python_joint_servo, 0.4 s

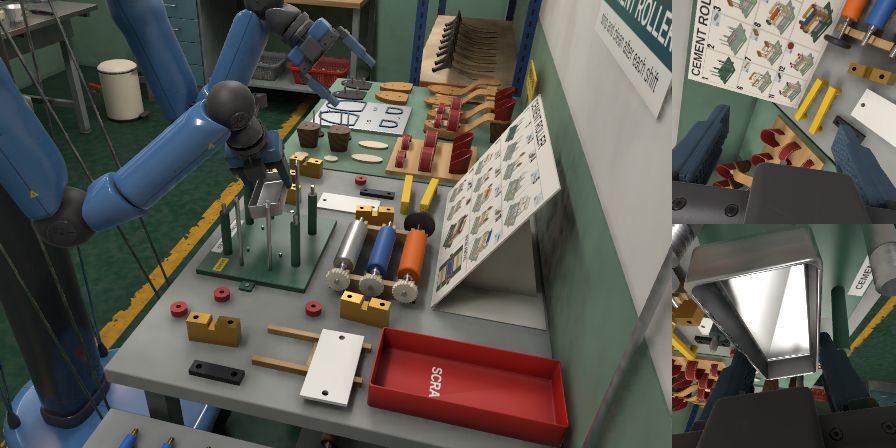R joints -28 10 119 27 -107 115, 421 73 976, 7 52 -85, -96 -21 -21, 57. L joints 5 12 143 4 -103 -82, 534 240 1131, 78 0 -62, -61 -18 -77, 94. Torso joints 684. Base. Camera 745 -787 1467, -18 82 -54, 97 24 3
right.servo_j([-0.489, 0.167, 2.078, 0.463, -1.867, 2.010])
right.gripper.move(0.057)
left.servo_j([0.085, 0.204, 2.490, 0.066, -1.797, -1.432])
left.gripper.move(0.094)
torso.move(0.684)
base.move(0.000, 0.000, 0.000)

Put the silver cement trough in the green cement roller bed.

right.servo_j([-0.458, 0.133, 1.899, 0.501, -1.737, 2.183])
right.gripper.move(0.044)
left.servo_j([0.085, 0.203, 2.492, 0.066, -1.797, -1.432])
